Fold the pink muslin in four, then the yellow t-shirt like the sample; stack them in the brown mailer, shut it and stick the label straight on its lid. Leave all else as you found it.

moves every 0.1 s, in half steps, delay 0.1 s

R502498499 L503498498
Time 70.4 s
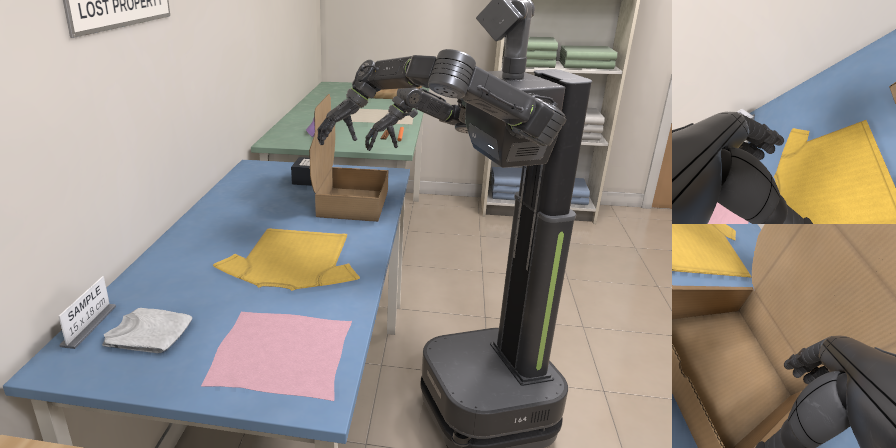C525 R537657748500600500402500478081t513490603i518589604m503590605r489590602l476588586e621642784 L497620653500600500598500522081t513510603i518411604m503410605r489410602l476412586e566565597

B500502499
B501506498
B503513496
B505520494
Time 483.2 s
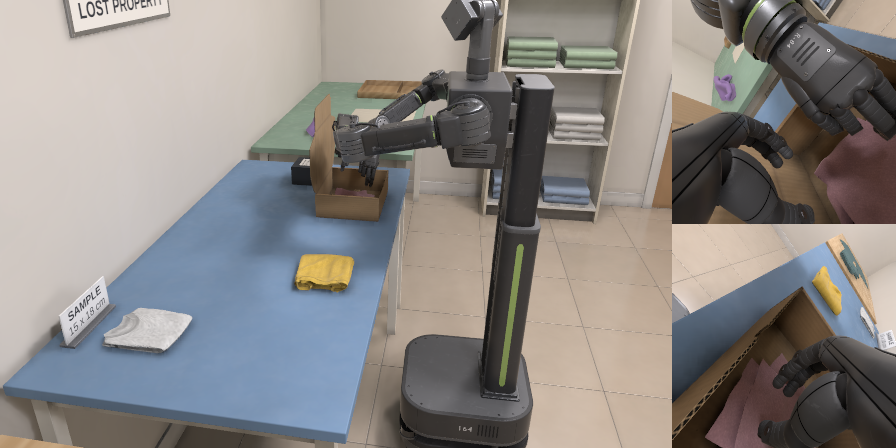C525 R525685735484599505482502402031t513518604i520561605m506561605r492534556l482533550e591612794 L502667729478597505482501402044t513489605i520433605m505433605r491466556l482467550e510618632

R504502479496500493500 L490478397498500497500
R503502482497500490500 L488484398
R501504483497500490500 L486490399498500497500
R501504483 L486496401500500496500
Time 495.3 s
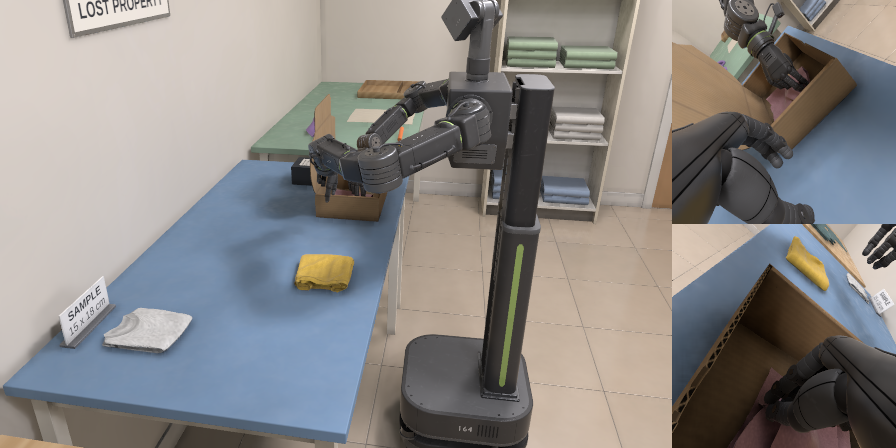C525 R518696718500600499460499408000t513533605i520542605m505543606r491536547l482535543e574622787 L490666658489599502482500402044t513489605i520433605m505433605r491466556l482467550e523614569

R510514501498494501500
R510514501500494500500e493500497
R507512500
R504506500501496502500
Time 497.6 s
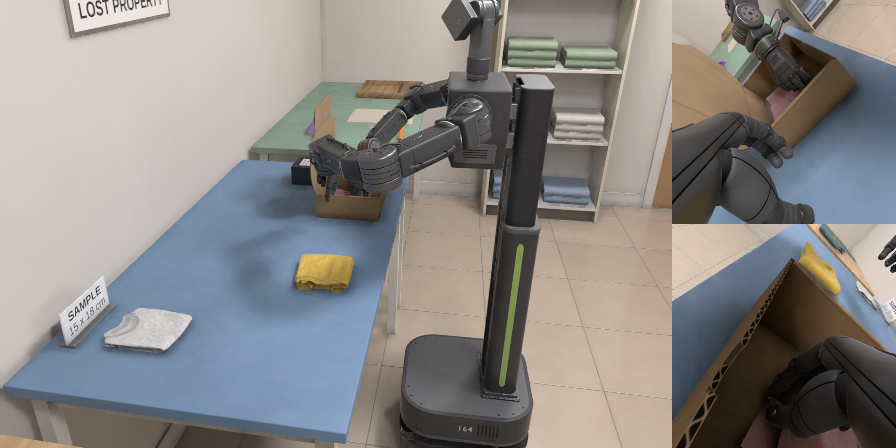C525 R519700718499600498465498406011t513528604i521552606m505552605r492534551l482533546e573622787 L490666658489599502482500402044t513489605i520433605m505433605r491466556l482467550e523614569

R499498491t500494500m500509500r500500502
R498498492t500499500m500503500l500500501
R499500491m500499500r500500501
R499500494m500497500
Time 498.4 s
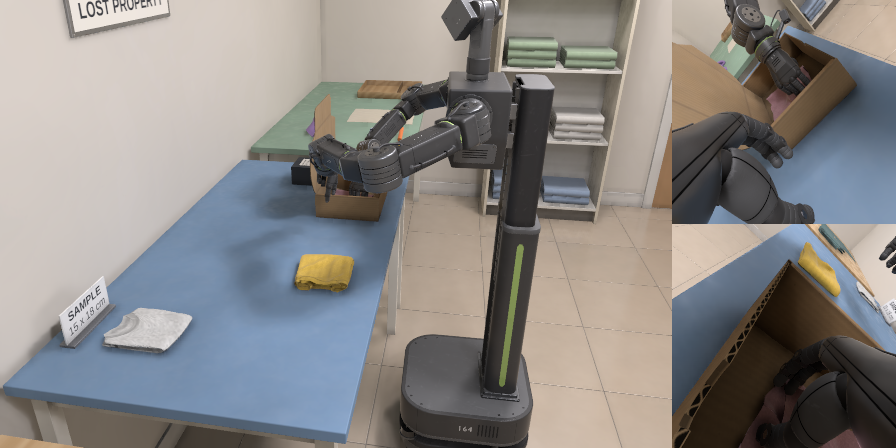C525 R518700716499600498465498406036t513515605i520563605m505564605r492534555l482533550e571623786 L490666658489599502482500402044t513489605i520433605m505433605r491466556l482467550e523614569

R500500496
hold
Rt500502500
hold
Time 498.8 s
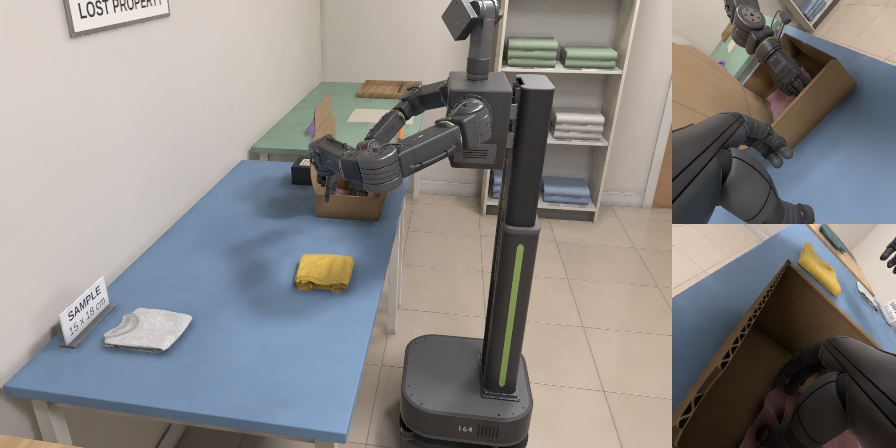C525 R518700715499600499465498406036t513515605i520563605m505564605r492534555l482533550e571623785 L490666658489599502482500402044t513489605i520433605m505433605r491466556l482467550e523614569

hold
R502490499
R502478499502500499500t500502500
R503460501
R504448500503500498500t500500499
R506438499505498497500t500499500
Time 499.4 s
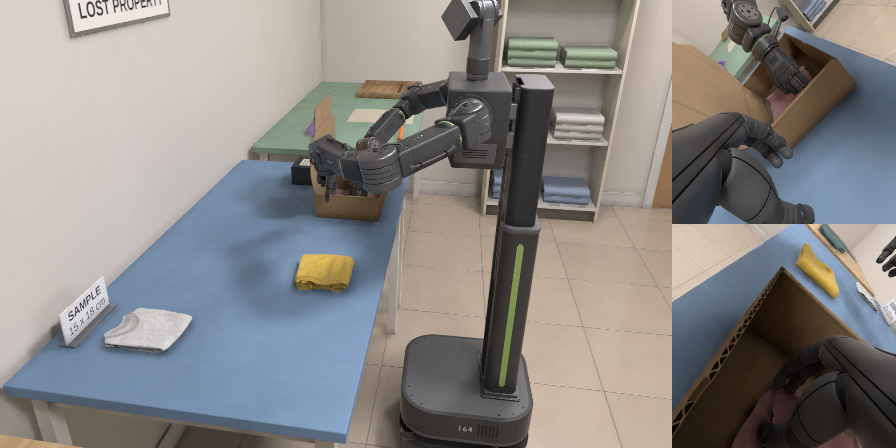C525 R518697715499600499465499406034t513516605i520563605m505564605r492534555l482533550e571622786 L490666658489599502482500402044t513489605i520433605m505433605r491466556l482467550e523614569

R507436496511494496500
R509436495513490495500
R510438494516490495500
R511440491518490494500
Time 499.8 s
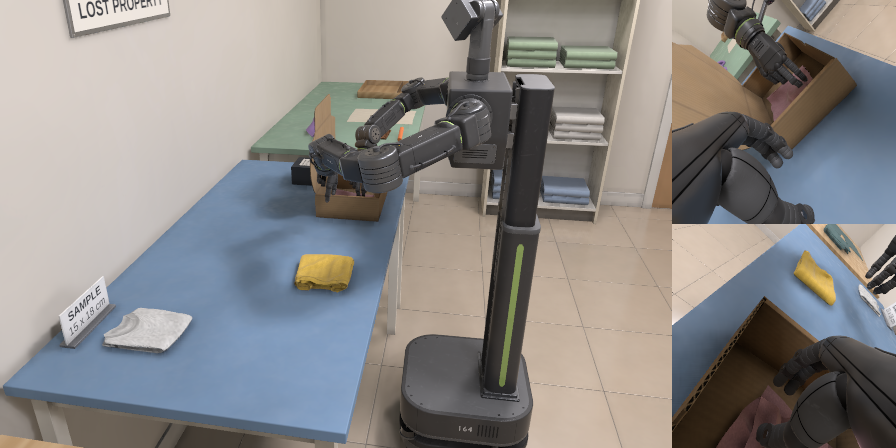C525 R519686715501600505468505405035t513515605i520563605m505564605r492534555l482533550e571617787 L490666658489599502482500402044t513489605i520433605m505433605r491466556l482467550e523614569

R510442489518490494500
R508446486518490494500e464470486
R508452486518490494500
R507462484516492495500
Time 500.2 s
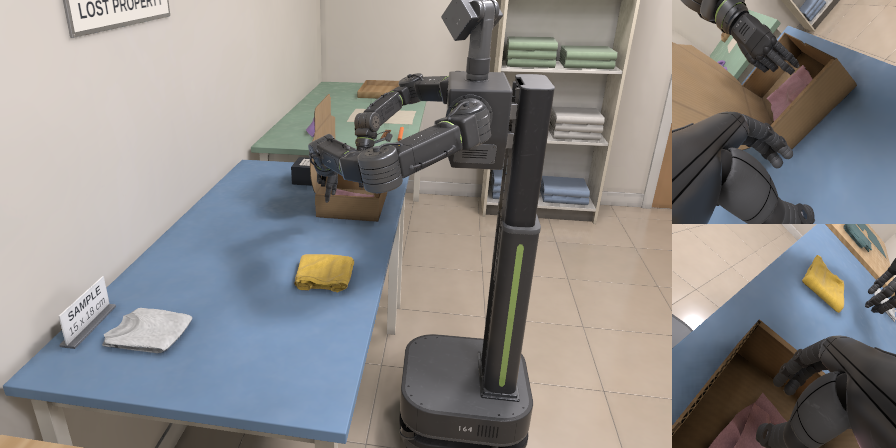C525 R520676714504599515474516405035t513515605i520563605m505564605r492534555l482533550e567613786 L490666658489599502482500402044t513489605i520433605m505433605r491466556l482467550e523614569

R506472487512494497500
R505484492508496498500
hold
hold
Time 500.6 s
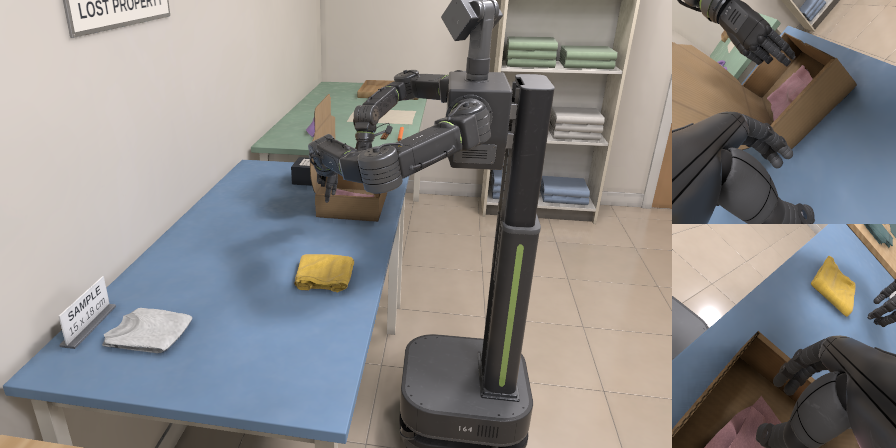C525 R521670712505597523479524405035t513515605i520563605m505564605r492534555l482533550e563609784 L490666657489599502482500402044t513489605i520433605m505433605r491466556l482467550e523614569

R502498499
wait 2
Lt500502500i500497501m500498500
Lt500509501i499490502m499493501r500502510l501501503
Lt500516500i498486501m499486501r499492532l501499522
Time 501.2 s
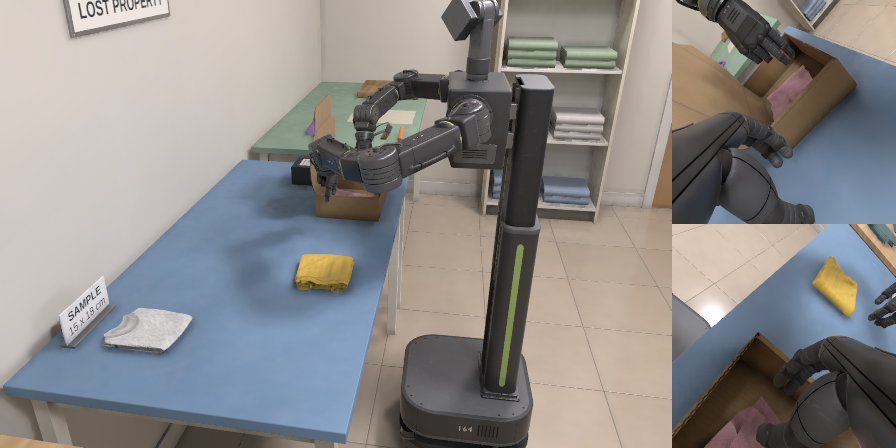C525 R521670712505597524479524405035t513515605i520563605m505564605r492534555l482533550e562609784 L490666657489599502482500402047t512490605i520430606m505431605r491466556l482467550e523614569

Lt500518498i498483498m498482500r496463545l498480539
Lm499485499r498443533l493451533
Lt500507498i499494498r499458513l493450514
Lr501478499l497469498
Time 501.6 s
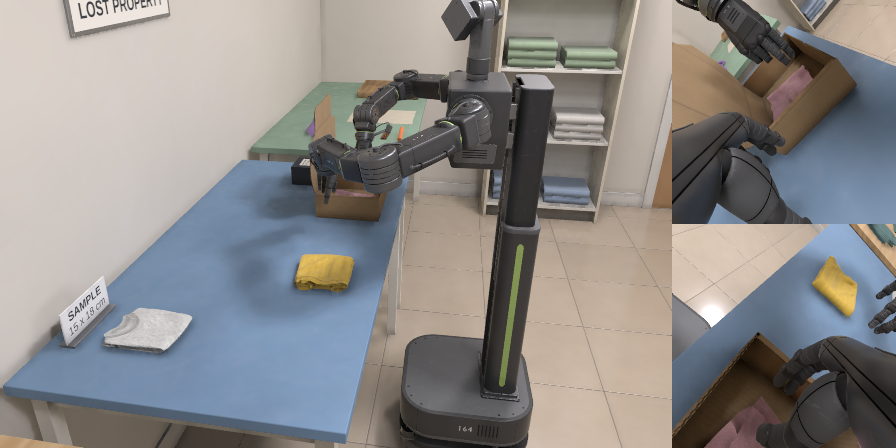C525 R521670712505597524479524405035t513515605i520563605m505564605r492534555l482533550e562609784 L490666658489599502482500402081t512509604i518412605m504412606r489424604l478435593e523614569

Lr501492498l500489496
Ll500493496
hold
Rt500497501i500504501m500501501r500500501 Ll500497498
Rt500490501i499512501m500508501r500498510l501498505
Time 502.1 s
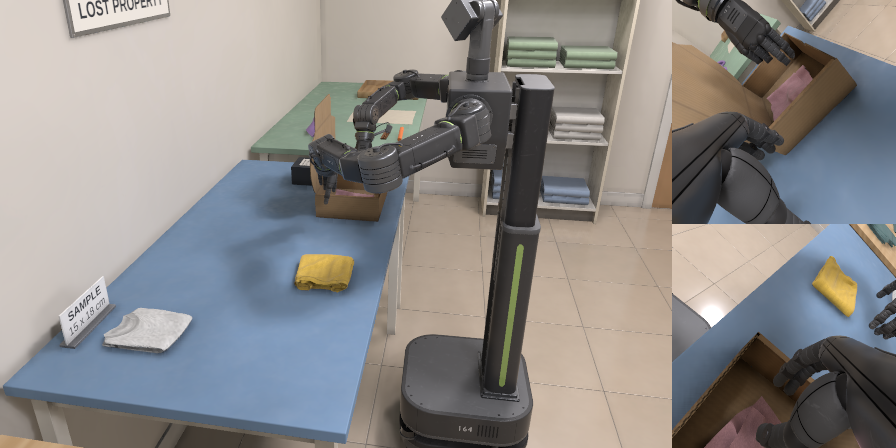C525 R521670712505597524479524405035t513515605i520563605m505564605r492534555l482533550e562609784 L490666658489599502482500402081t512511603i518411604m504410605r490411602l476414587e523614569

Rt500481500i498520500m499517501r499506532l501500521
Rt500479498i498520498m498521500r497535545l497519538
Rt500484497i499512498m498518499r498555534l493550531
Rt500492498i499506498m499510499r499547513l493550514
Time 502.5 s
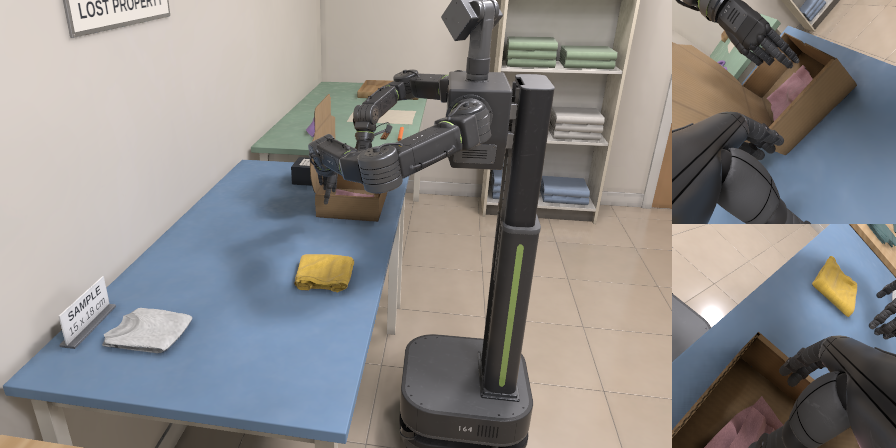C525 R521670712505597524479524405071t512498605i518583606m504580607r490541590l483534574e562609784 L490666658489599502482500402081t512511603i518411604m504410605r490410602l477415587e523614569

Rl497531499
Rr500509498l500512496
Ri500501500l501506497
hold
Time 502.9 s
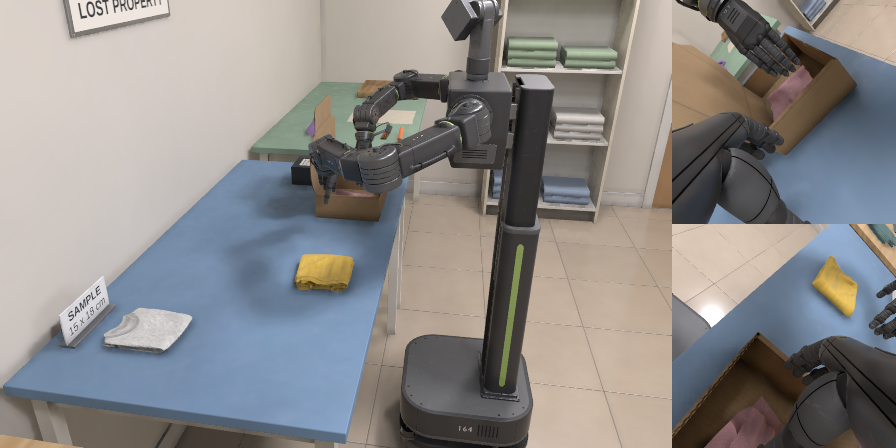C525 R521670712505597524479524405081t512490603i517589604m503590606r489588603l476584588e562609784 L490666658489599502482500402081t512511603i518411604m504410605r490410602l477415587e523614569

R502498496t500507501i500493501m500497499r500498500l500497501 L502500499t500492501i500505501m500503500r500503500l500503502
R499496487498500501500t500513501i500486501m500492499r500492500l500492504 L500502493t500487501i500511501m500508500r500509500l500508504
R496492474496498500500t500515501i500486501m500488500r500489500 L497506488499500498500t500484501i500514501m500512500r500513500l500510504
R492490456492498502500t500512500i500489500m500487500r500489500l500494503 L495508480496500498500t500488500i500512500m500512500r500512500l500510503
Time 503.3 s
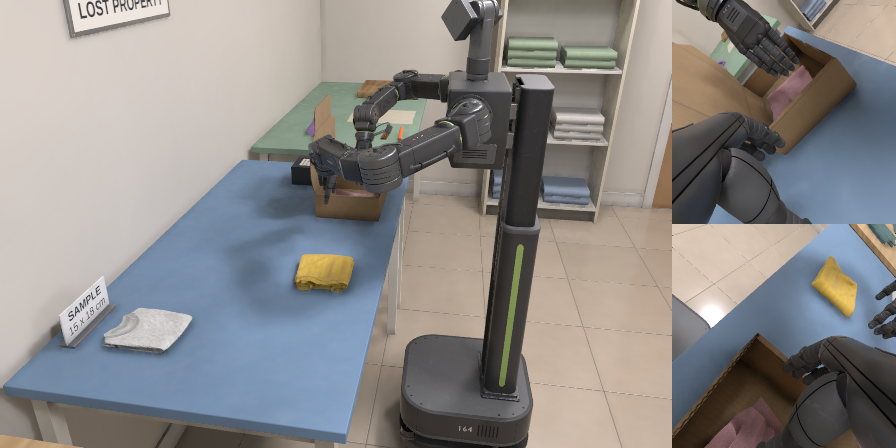C525 R521670711505597523479524405075t512496604i517581605m503586605r489586602l476583588e562609784 L490666657489599502482500402076t513503604i518417605m504414605r490415602l477418589e523614569

R490488441490498503500t500506500i500495500m500489500r500489500l500492502 L494512474t500494500i500504500m500512500r500505500l500503501
R487486427488498503500t500503500i500497500m500495500r500496500l500496501 L492516467496500498500t500497500i500504500m500505500r500505500l500502500e507498491
R484486414488498503500t500503500m500500501r500496500l500497500 L491520461496500498500t500498500i500501500m499500500r500504500e507496491
R482488406486498504500t500508500i500497500m500501500 L489522458493500497500t500493500i500503500m500499500
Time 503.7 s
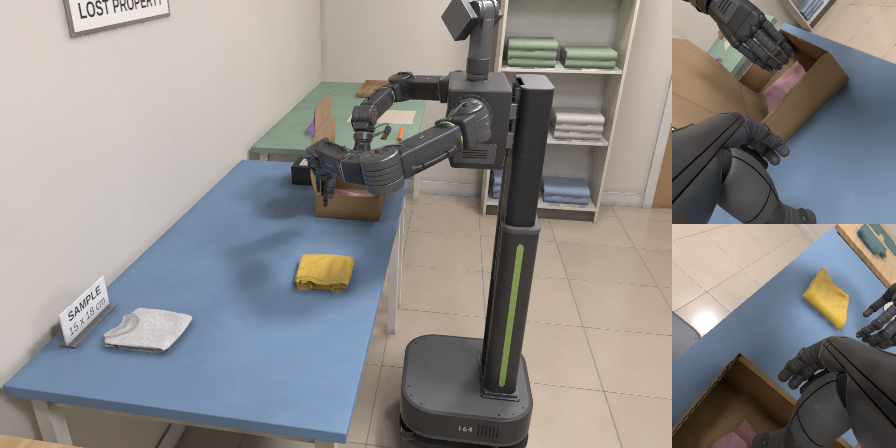C525 R519668701504598518480519404052t513507604i517571605m503572605r489573602l477574592e556610780 L489668653491600500482499402052t513492604i518427606m504428605r490426602l477426592e524614567

R483490401484496505500t500501500i500499500m500499500 L491522457493500497500t500500501i500501500m500502500
R481494402484496505500t500498500m500497500 L491522457493500497500t500501500m500503500
R482496399485498502500i500501500 L490522459495500496500t500503500
R480502400488500503500e447516431 L489522458495500496500
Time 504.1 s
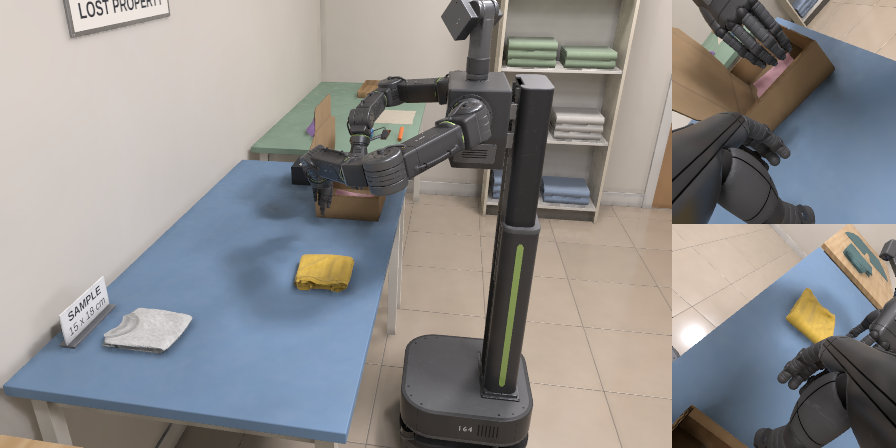C525 R515666684502599510482510402048t512510604i517569605m503572605r489571602l477573591e546613770 L487672645493600497482496402049t512490605i517430606m504429605r490429602l477427592e526614565

R480508400488500503500e452520426 L489522458495500496500
R480516400489500504500e456520426 L489520458495500499500
R480520400489500504500 L490520459495500499500
R480526400489500504500 L490520459
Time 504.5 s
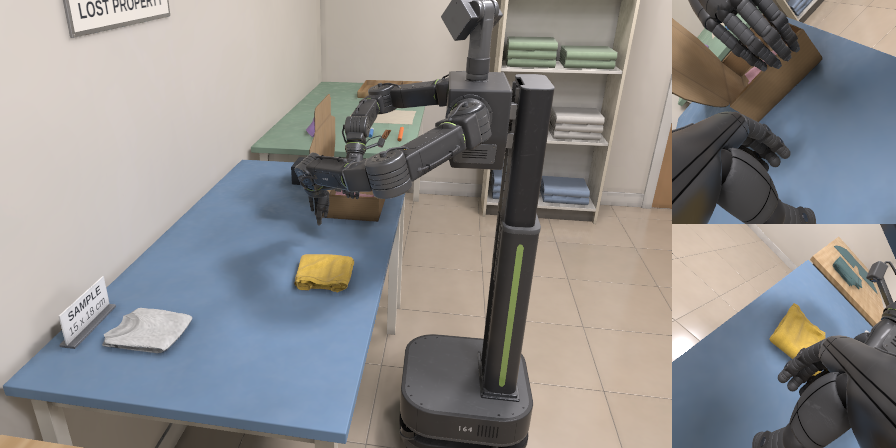C525 R511668666501600503482503402049t512509604i517570605m503570605r489571602l477573591e537616758 L484677638495600494482494402049t512491605i517430606m503429605r490429602l477427592e527615564

R481530402490500503500 L490522459496500498500
R482534404489500502500 L489522462496500498500
R481538405490500503500 L491522466496500498500
R481540409489500504500 L493524469496500498500
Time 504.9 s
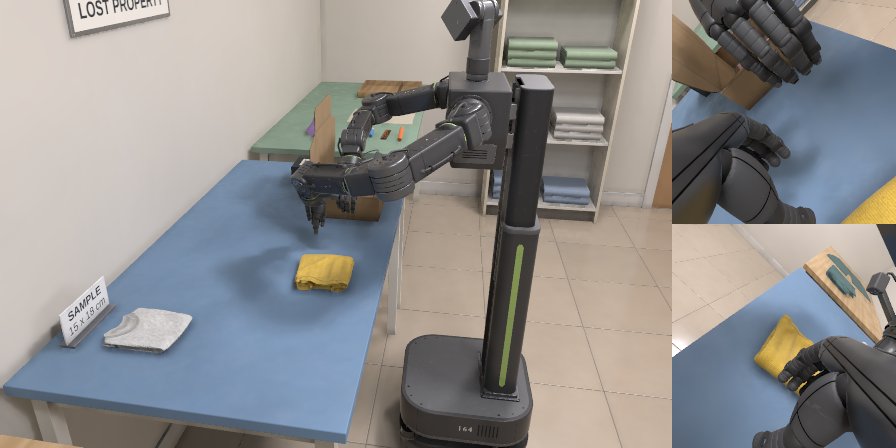C525 R507673648500600497482498402049t512508604i517570605m503570605r489571602l477573591e531622743 L482681630497600492482492402050t512491605i517430606m503429605r490429602l477427592e529616563

R482542411489500504500 L495524473496500498500
R482546415490502503500 L497526476
R484548421492502502500 L498528480497500499500
R483550433e516544425 L499528482
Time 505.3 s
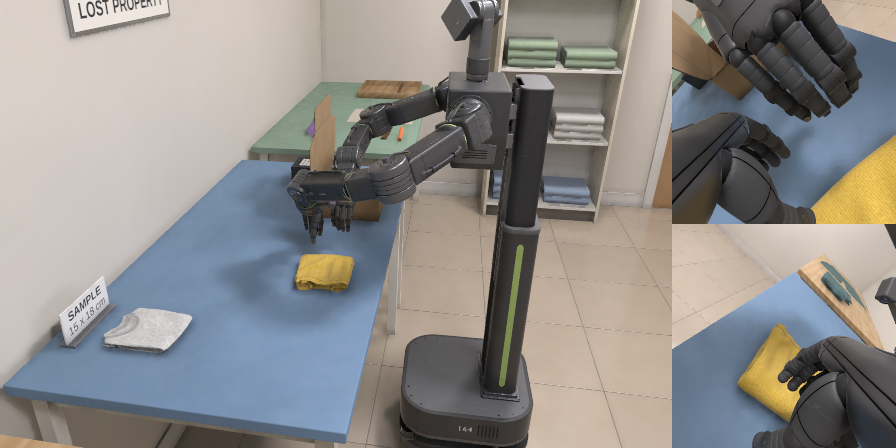C525 R504680631499600492483492402049t512508604i517570605m503570605r489571602l477573591e530629728 L481685625498600491482490402050t512491605i517430606m503429605r490429602l477427592e529618562

R485548444495500503500e520544432 L499524487
R489540458 L499518491
R493532469 L501514495
R497518483498500504500
